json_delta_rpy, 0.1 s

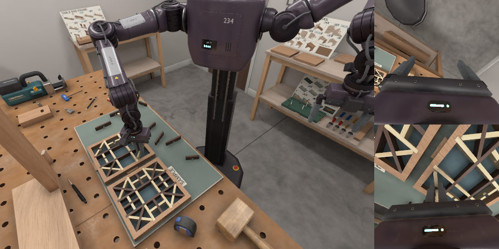R 489 -216 52, 1 0 -100, 26 -96 0, 7. L 329 433 290, 0 0 -100, 0 100 0, 110. Base. Camera 906 192 702, -67 -29 -68, -38 92 -2

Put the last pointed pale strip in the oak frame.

{"right": {"position": {"x": -0.1, "y": 0.1, "z": -3.3}, "grip": 0.00}}
